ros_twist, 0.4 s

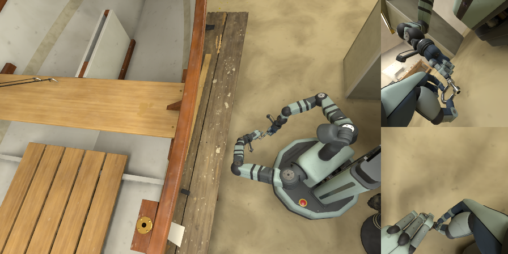R 430 31 131, 2 90 -44, 5 -44 -90, 0, tips 12 32 104, 14 44 105, 6 37 54, -8 34 48. L 457 60 112, 1 -42 -91, 0 91 -42, 14, tips 14 -20 91, 15 -56 92, 6 -37 53, -9 -36 47. Camera 6 592 1917, 43 -8 -90, -55 -81 -19

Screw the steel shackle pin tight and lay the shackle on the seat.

right_twist: {linear: {x: -0.002, y: 0.001, z: 0.002}, angular: {x: -0.01, y: 0.29, z: -0.14}}
right_gripper: {position: 0.000}
right_thumb: {thumb_x: 0.002, thumb_y: 0.001, thumb_z: -0.001}
right_index: {index_x: 0.000, index_y: 0.000, index_z: 0.000}
right_middle: {middle_x: 0.000, middle_y: 0.002, middle_z: -0.002}
right_ring: {ring_x: 0.000, ring_y: 0.002, ring_z: -0.002}
left_twist: {linear: {x: -0.001, y: -0.001, z: 0.001}, angular: {x: 0.00, y: 0.00, z: 0.00}}
left_gripper: {position: 0.000}
left_thumb: {thumb_x: 0.000, thumb_y: 0.000, thumb_z: 0.000}
left_index: {index_x: 0.000, index_y: 0.000, index_z: 0.000}
left_middle: {middle_x: 0.000, middle_y: 0.000, middle_z: 0.000}
left_ring: {ring_x: 0.000, ring_y: 0.000, ring_z: 0.000}
